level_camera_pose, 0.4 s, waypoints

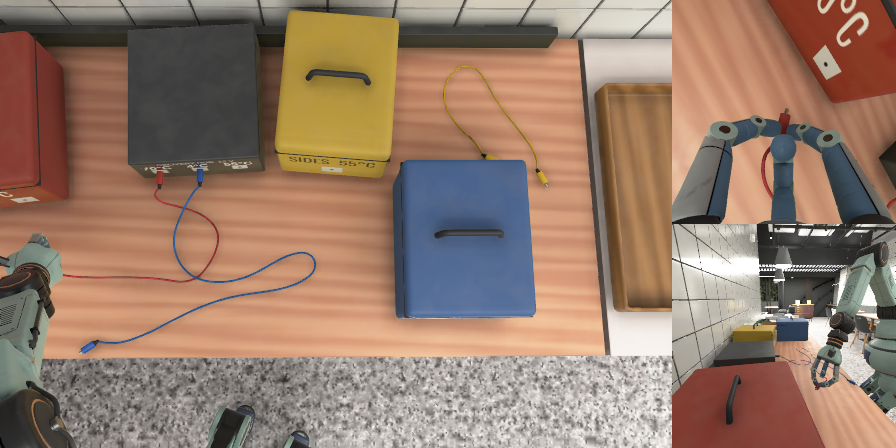R -560 1124 151, -34 84 42, 81 3 59, 12, tips 0 -12 138, 1 9 145, 18 -11 96. Base. Camera 1192, 1 98 18, 100 -2 0
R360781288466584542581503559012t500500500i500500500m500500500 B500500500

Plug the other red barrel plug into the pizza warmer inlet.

R353780292485579560597502523000t500509494i495486494
